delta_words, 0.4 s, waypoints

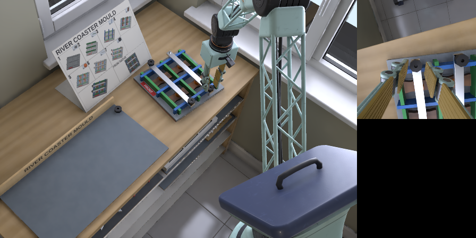R 265 1389 1121, 0 100 0, -89 0 -45, 41. Camera 2289, 8 83 56, 100 -9 0

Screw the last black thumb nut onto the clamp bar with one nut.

R left 50 up 14 near 14 ccw 27
